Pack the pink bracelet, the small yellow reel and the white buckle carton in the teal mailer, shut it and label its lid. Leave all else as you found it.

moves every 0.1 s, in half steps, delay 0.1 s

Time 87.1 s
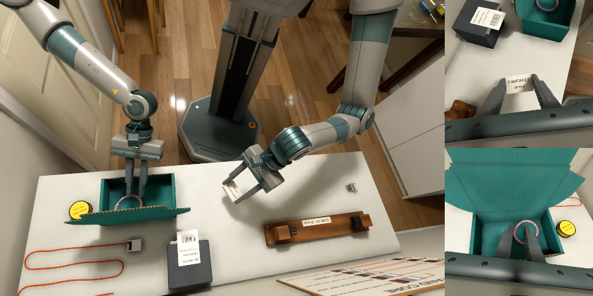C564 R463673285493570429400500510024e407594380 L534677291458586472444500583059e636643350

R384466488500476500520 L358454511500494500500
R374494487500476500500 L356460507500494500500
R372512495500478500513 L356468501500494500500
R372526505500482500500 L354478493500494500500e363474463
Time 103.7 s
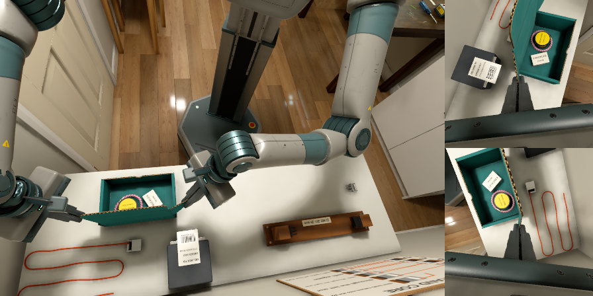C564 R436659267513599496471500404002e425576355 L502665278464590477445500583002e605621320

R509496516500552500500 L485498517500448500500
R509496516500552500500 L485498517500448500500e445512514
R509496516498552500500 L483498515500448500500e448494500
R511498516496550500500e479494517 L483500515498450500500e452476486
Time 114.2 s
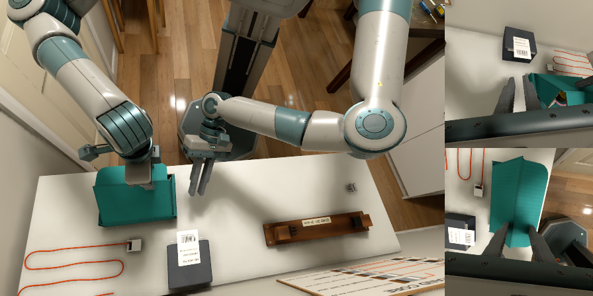C564 R476658294501600496486504599048e423595363 L509669284483570430410460482018e589587304

L484514403531510539484e594490493
L476516403531510539500e572498499
L469520405531510539500e550504502
L461522415531508539500e524508503
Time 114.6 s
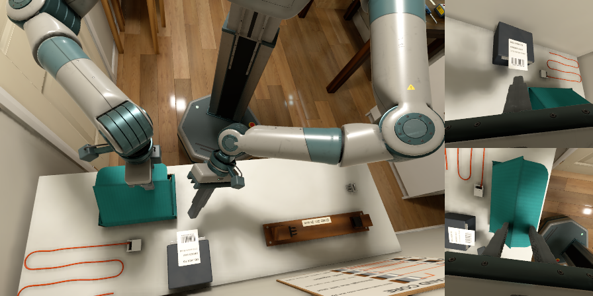C564 R476658294501600496486504599048e423595363 L506672269465575444419446478000e605584302

L451528428529508537500e496514504
L438532452525506533500e472524507
R502500502500500500500 L427538473519506527500e448534510
L418544491515504523500e431538514
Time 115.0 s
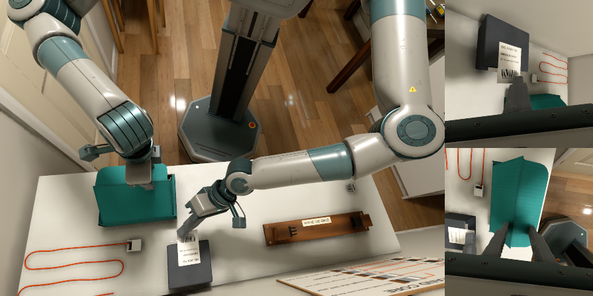C564 R476658294501600496486504599048e423594363 L498677258449575458429435472000e607586303

L414550501513504520500e417540515
L410560505513504519500e409542517
R492506494 L408568507513506515500e411542521
L428572511e423538517
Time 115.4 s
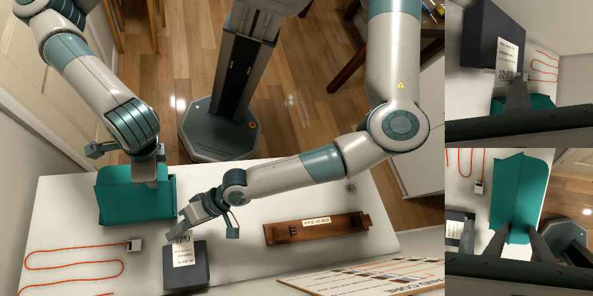C564 R478657295500600496485504599048e424594363 L489677256440570462437429469000e600588304

L460542503506502504500e458520510
Le490500502
hold
hold
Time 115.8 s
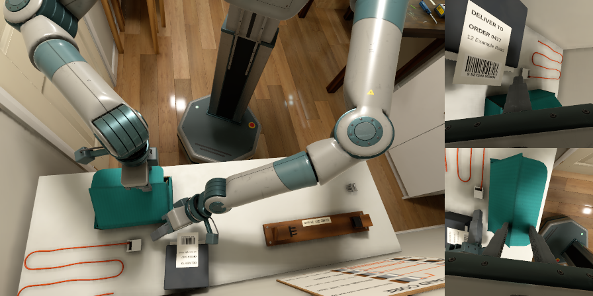C564 R475658293501600497486503599048e422595363 L480686257438571467437429467000e591593305

hold
hold
hold
L498500502
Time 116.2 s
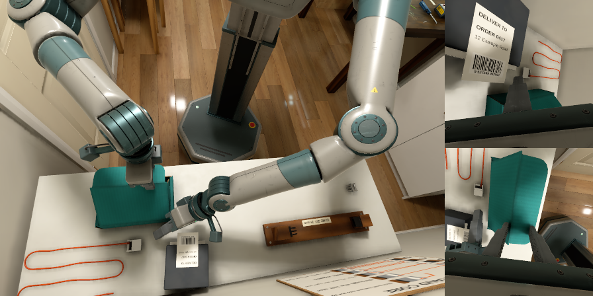C564 R476658294501600496486504599048e423594363 L481686258437571467438429467000e592593306

L498500504
L498500504
hold
hold
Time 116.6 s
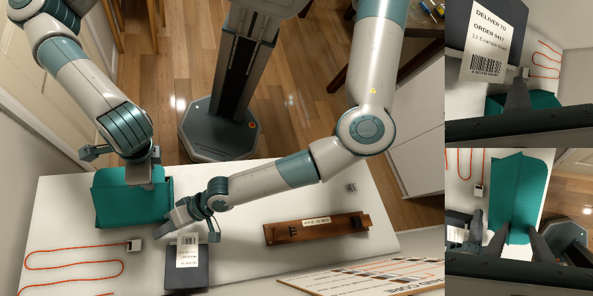C564 R476658294501600496486504599048e423594363 L481686258438571467438429467000e591593306

hold
L498500508
R502500502 L494504512
R500504498 L491506518500502500500
R498510492 L489506518
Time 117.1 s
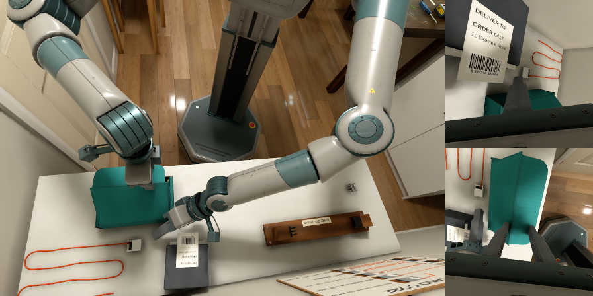C564 R476658294501600496486504599048e423594363 L480687258438571467438429467000e590594306

R496516488498502500500 L493504514
R495522484496502500500
R496528488492502500500
R498532492486502499500
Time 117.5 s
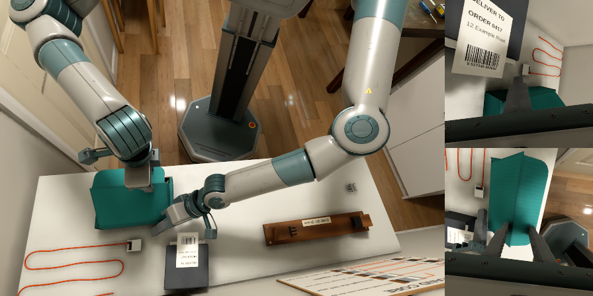C564 R476659293501600496486504599048e423595363 L479687260437571467437429467000e590595307

R500536498480502497500
R500536500472500497500
R500536500466500495500
R502536500460500495497
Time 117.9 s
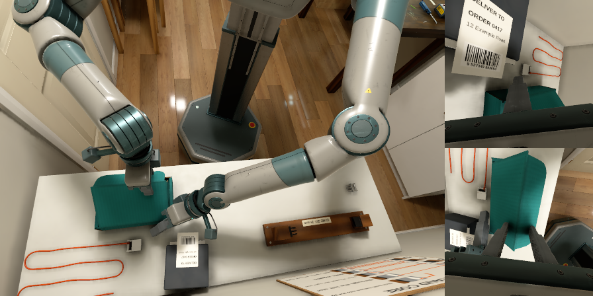C564 R475665291502599487487513598048e421599367 L479687260437571467437429467000e589595307

R500532502460500495500
R502530506464500495500
R502530508468500497497
R502528508472500497500
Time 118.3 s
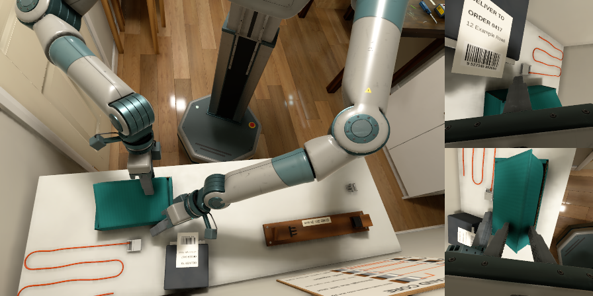C564 R475670292504595468488532594046e416605377 L479687260437571467437429467000e589595307

R502526510476500497500
R504522508482500497500e489518532
R504516506e493510518
hold
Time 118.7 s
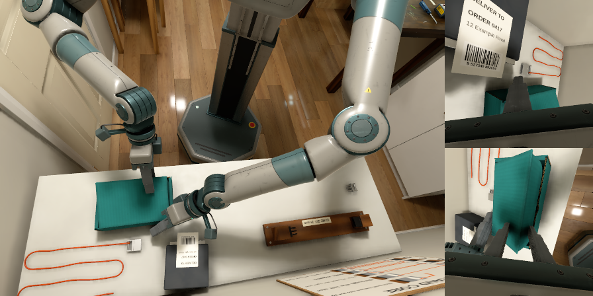C564 R475674293505589455488545588044e413610385 L479688260437571467437429467000e589595307

R504506506508500500500
R504504508518500501507
R502502510528500503500
R501502514534500503524
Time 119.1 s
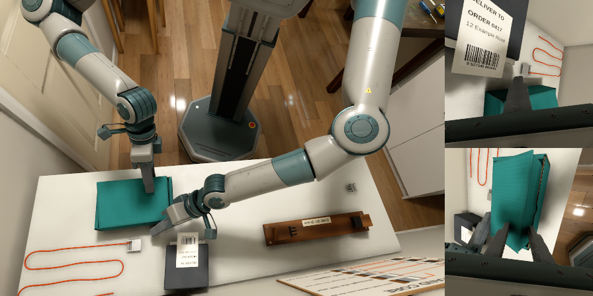C564 R475675294505590456488544589044e412609385 L479688260437571467437429467000e589595307

R501498514534500505500
R501496514532500503500
R502496510522500503500
R502498508
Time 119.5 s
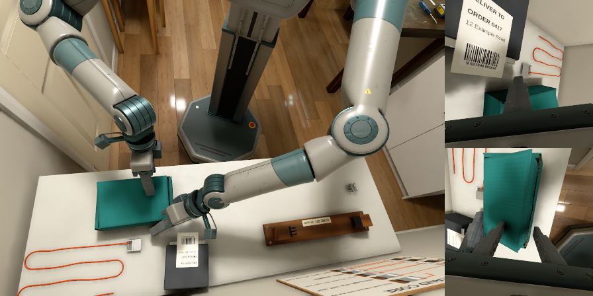C564 R474676295504595470488530595068e416606378 L478688260437571467437429467000e590595307

hold
hold
hold
hold
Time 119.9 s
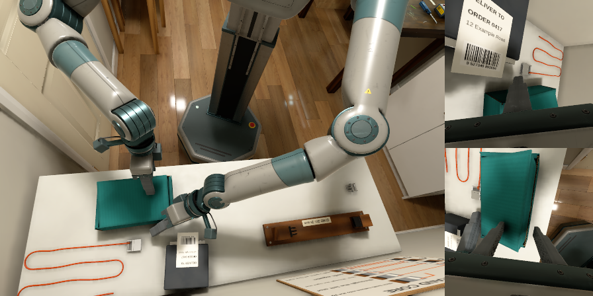C564 R474675296503597477488523597068e417605376 L479688260437571467437429467000e590595307

hold
hold
L504496504
L506494504
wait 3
L502498504
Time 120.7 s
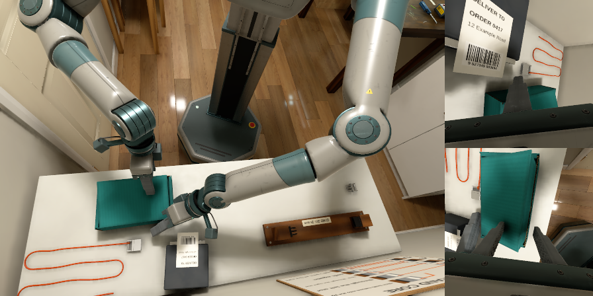C564 R474675296503597477488523597068e417605376 L479687260437571467437429467000e590595307

R500508504498498500500
R498516506494496500500
R496528506490496500500
R496534506488496498504
R496536506488498498500
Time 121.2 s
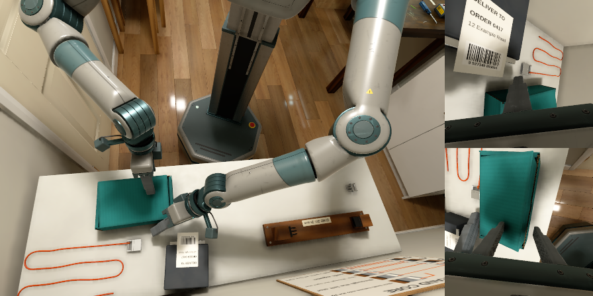C564 R474677296503597475486526596068e416606378 L479687260437571467437429467000e590595307

R498536506488498498500
R498530504490500500500
R498526504492500500500
hold
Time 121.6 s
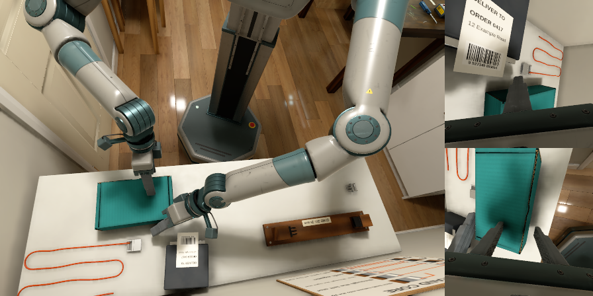C564 R474683297505595468486533593073e415610382 L479687260437571467437429467000e590595307

R500510504
hold
hold
hold
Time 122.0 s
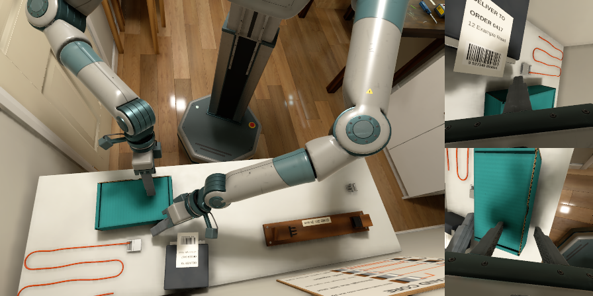C564 R474684297506594466486535593073e415611384 L479687260437571467437429467000e590595307

hold
R500490504 L504498494
R500474506 L509492486
R500450508e488476494 L522464491
R500428512e480464493 L540432503e549450478
R497412522496500500500e472458503 L553404516e575436473
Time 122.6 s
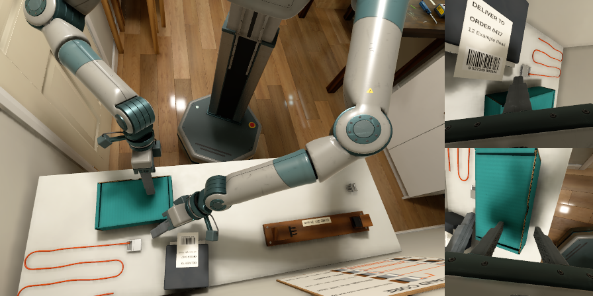C564 R473681297505594466486534593072e414610384 L480686259437571467437429467000e591594306

R497404530492500500500 L555388524
R495422534480498497500 L547380524
R493446532468496493493 L535374521e559414480
R491470530460494491500 L523370515e541404481
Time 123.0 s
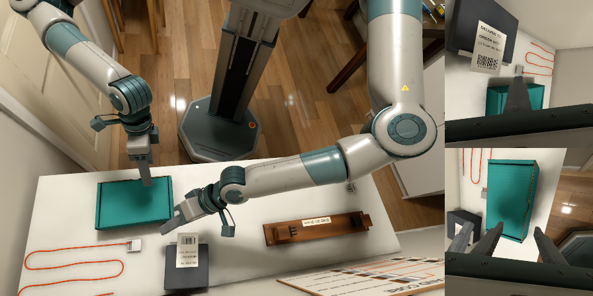C564 R473668301506592462486538591072e408604386 L488670261437570467438429467000e604584302

R493482526456494490490 L512368510e523398483
R494484512454494490500 L506366506e517392487
R498486494452494490494 L504370504e510396490
R506484458452494490500e490522554 L504384502e506408494
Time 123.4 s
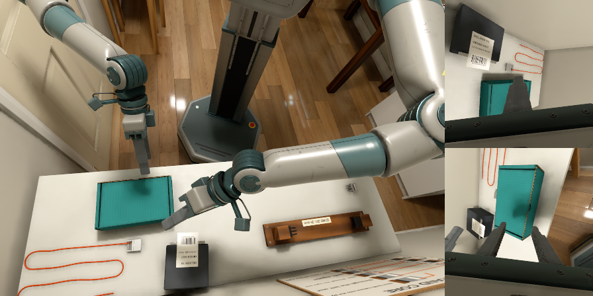C564 R471664305511582443486558580060e402606401 L490650262437570467438429467000e610569299

R515486426452494490493e521552531 L502404502e502424498
R529490407456494492500e553588516 L502438502
R544496404460494493493e597640522 L502466502
R561506412466496493500e643676529
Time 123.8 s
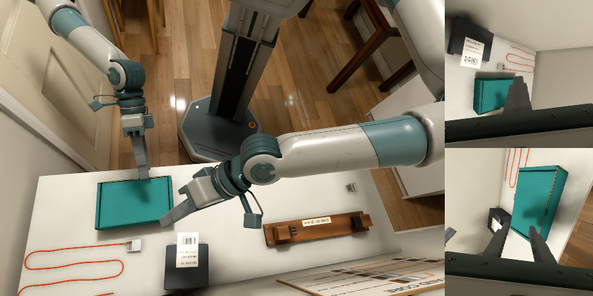C564 R473662296517564425487577563047e403613408 L491634262437571467437429467000e612557299

R575518425472498495500e691694533
R586528435478500495495e729690532
R594534443480502497500e755668527
R594536447482502497493e757634519
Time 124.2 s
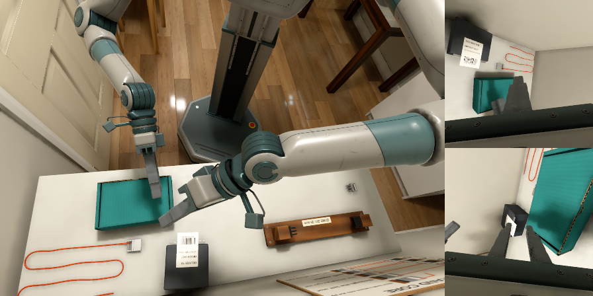C564 R484663282522550417488586549035e427640412 L491632262437571467437429467000e612555299

R590534455484502497500e732594510
R575530463488502498500e688558501
R553520476e624530499
hold
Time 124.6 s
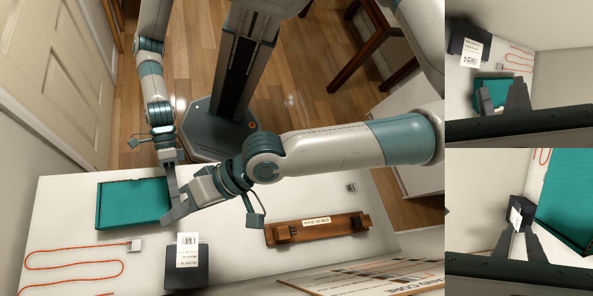C564 R498669274523543413489590541028e463658414 L491632262437571467437429467000e612555299

R510502496496502500500
hold
hold
R502498502500500500500
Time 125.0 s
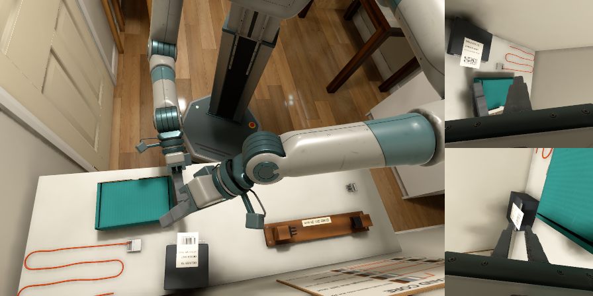C564 R501670272522541411490591539028e471660415 L491632262437571467437429467000e612555299

hold
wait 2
L498498502
hold
hold
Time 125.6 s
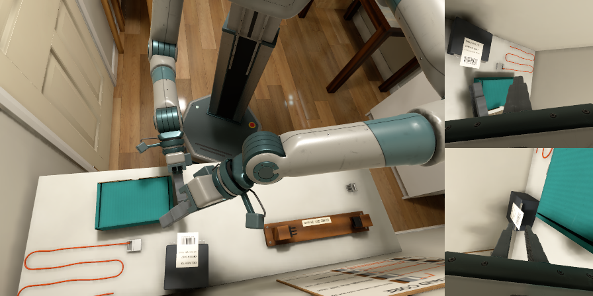C564 R501670272522541411490591539028e472660415 L491632262437571467437429467000e612555299

hold
R500500500
R502504490
R507512478
R513522460
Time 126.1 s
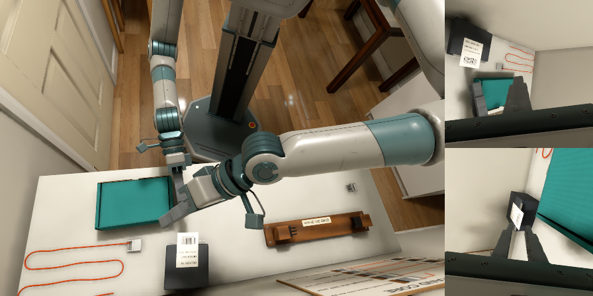C564 R501670272522541411490591539028e472660414 L491632262437571467437429467000e612555299

R516528447500502500500
R516526445
R514520448500502500496
R512512456
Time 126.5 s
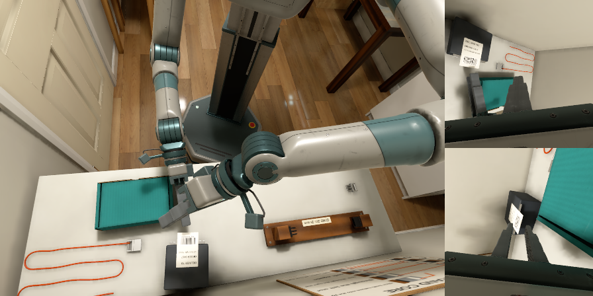C564 R503675264522541411490591539028e475658408 L491632262437571467437429467000e611555299

R509506464
R509502470
R507500478
R505498486
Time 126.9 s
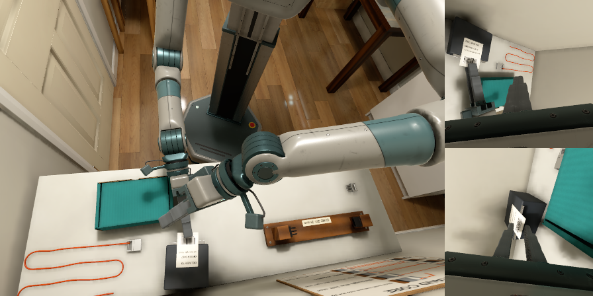C564 R505676258522541411490591539024e478657402 L491632262437571467437429467000e612555299

hold
hold
R500498502 L500498504
R500498502500500500476
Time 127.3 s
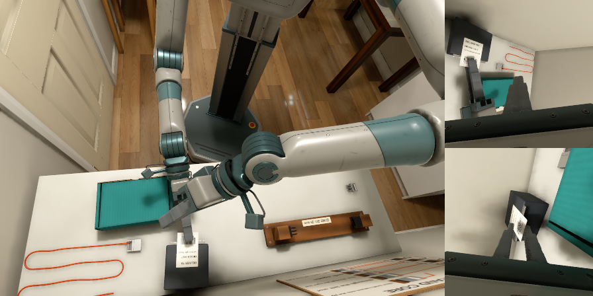C564 R506677256522541411490591539024e478656400 L491632262437571467437429467000e612555299

hold
hold
hold
hold
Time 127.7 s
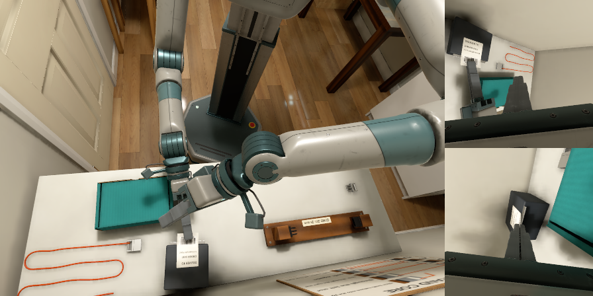C564 R506676255522540411491591539000e478656400 L491632262437571467437429467000e612555299

hold
R500500504
R500494506
R498484510
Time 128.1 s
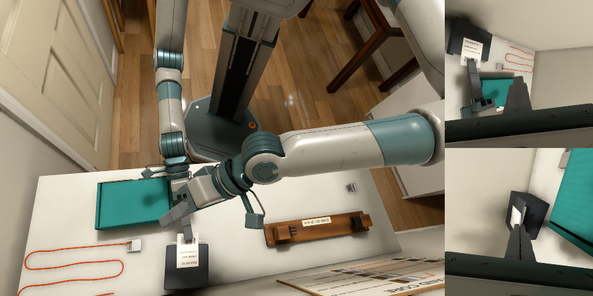C564 R505676255522540411491592539000e478656400 L491632262437571467437429467000e612555299

R497472514
R495460516e506504504
R495444518e516504505
R495432520e526504503
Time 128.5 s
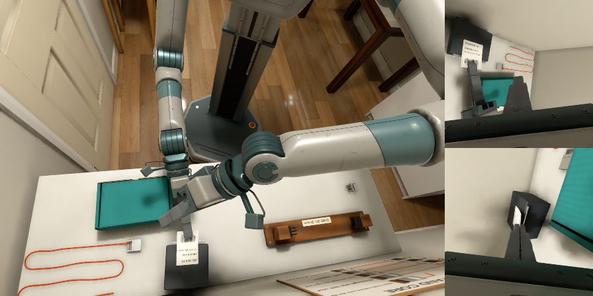C564 R505673257522541411490591540000e478657401 L491632262437571467437429467000e612555299

R495430520e532502501
R495438518e532502499
R498458512e524500497
Re514500497
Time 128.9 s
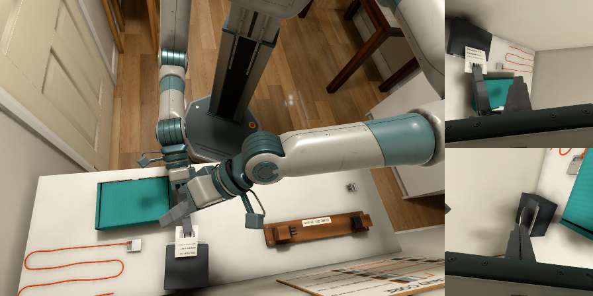C564 R504663260522541411490591540000e483657402 L491632262437571467437429467000e612555299

R498490504
hold
hold
hold
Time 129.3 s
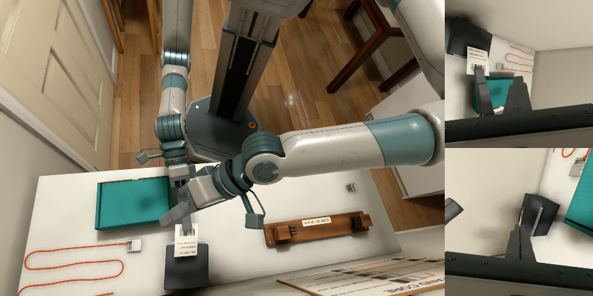C564 R504660260522541411490591540000e485658402 L491633262437571467437429467000e612555299

R479492519500498500500
R455488538500496500500
R424484561500494500500
R403482579500494500500
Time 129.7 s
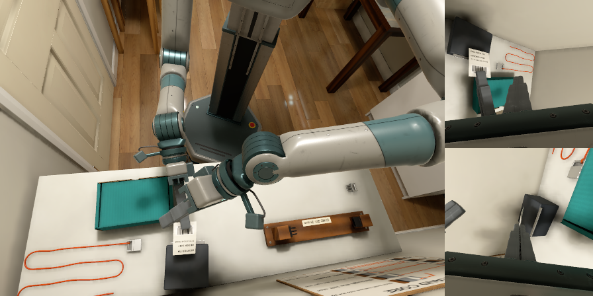C564 R502660262522541411490591540000e482658404 L491632262437571467437429467000e612555299

R389480588500492500500e379498570
R385482590500492500500e367490575
R381496582498490500500
R379516570498488500500 L498502504
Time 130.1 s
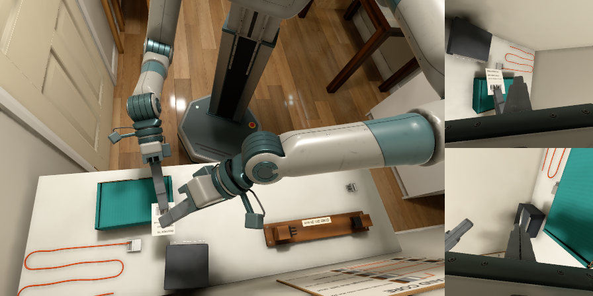C564 R488658273525541412489591539000e466659415 L491632262437571467437429467000e612555299

R390540554500488500500 L488516510500502498500
R406560541500488500500 L473534517
R437572528 L457558526502504496500
R463574519 L443576532502504494500e430548501
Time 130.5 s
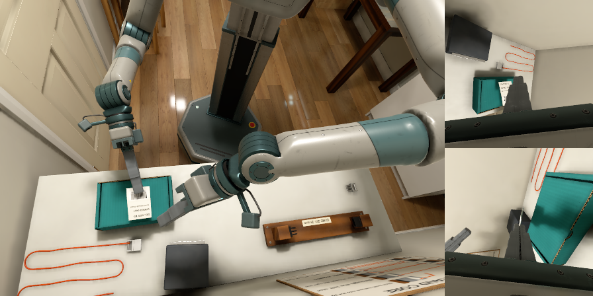C564 R468662284531541414486591538000e446654426 L489634263438571468437430468000e610557299

R485566515 L435588538502504494500e416552505
R495552514e495500514 L430592541502506494500
R499540514 L428596543504506494500
R499530514 L430594541502506494500
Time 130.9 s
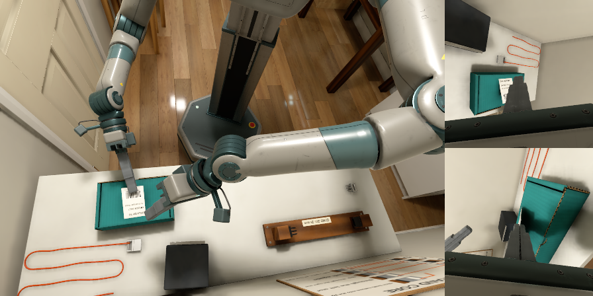C564 R463673287532541415485591538000e442652430 L479648268439574471434432468000e598565299

R500518510 L439582536502504494500e415554519
L451566530
L469540519500502496500
hold
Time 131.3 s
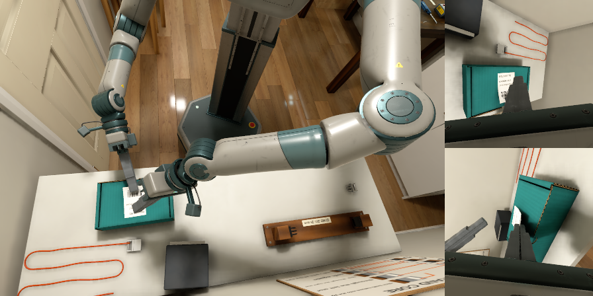C564 R463677288532541415485591538000e442653432 L468662274441576474431435469000e585574302

hold
hold
hold
hold
